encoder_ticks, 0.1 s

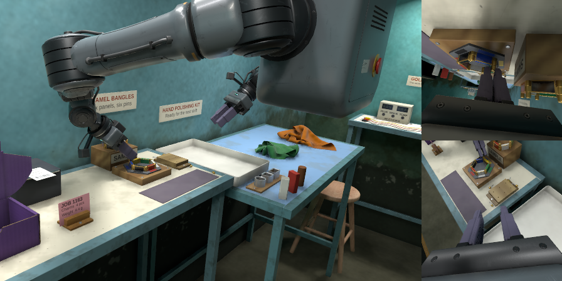R joints 48 89 -72 129 -29 5 -117, 401 -250 159, 36 64 -68, 87 -50 0, 34. L joints 71 23 -92 64 -54 30 28, 538 17 61, -19 -69 -70, 97 -26 0, 7. Torso joints 556. Base. Camera -237 770 436, 52 -81 -28, -82 -56 9
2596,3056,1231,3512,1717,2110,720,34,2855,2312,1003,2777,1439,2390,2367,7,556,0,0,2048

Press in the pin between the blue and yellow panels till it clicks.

2596,3056,1231,3512,1717,2110,720,34,2856,2312,1002,2776,1439,2390,2368,22,556,0,0,2048
